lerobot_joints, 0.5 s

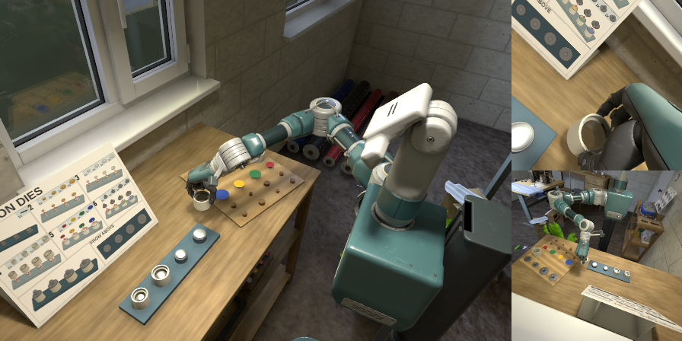R joints 88 49 -94 111 -126 67 -115, 568 -113 109, -1 0 -100, 100 9 -1, 31, tips 15 14 124, 15 76 125, 7 45 63, -10 42 56, -22 42 51. Torso joints 643. Base. Camera 118 525 889, 30 -70 -65, -90 -44 6
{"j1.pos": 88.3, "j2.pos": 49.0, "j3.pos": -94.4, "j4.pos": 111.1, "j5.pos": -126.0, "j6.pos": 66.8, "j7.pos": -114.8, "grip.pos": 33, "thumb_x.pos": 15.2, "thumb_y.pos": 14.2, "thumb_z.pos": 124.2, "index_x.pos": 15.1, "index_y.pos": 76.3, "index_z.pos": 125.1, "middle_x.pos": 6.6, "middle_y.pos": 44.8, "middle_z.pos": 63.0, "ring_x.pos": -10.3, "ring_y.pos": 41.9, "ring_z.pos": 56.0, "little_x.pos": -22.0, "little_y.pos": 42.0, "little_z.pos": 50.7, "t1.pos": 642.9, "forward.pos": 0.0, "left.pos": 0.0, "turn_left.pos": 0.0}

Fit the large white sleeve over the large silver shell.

{"j1.pos": 88.5, "j2.pos": 32.3, "j3.pos": -94.5, "j4.pos": 110.0, "j5.pos": -128.0, "j6.pos": 71.7, "j7.pos": -107.1, "grip.pos": 17, "thumb_x.pos": 16.2, "thumb_y.pos": 30.2, "thumb_z.pos": 122.1, "index_x.pos": 16.6, "index_y.pos": 62.7, "index_z.pos": 123.0, "middle_x.pos": 6.6, "middle_y.pos": 44.8, "middle_z.pos": 63.0, "ring_x.pos": -10.6, "ring_y.pos": 42.2, "ring_z.pos": 55.8, "little_x.pos": -21.6, "little_y.pos": 42.0, "little_z.pos": 50.4, "t1.pos": 641.9, "forward.pos": 0.0, "left.pos": -0.1, "turn_left.pos": 0.0}
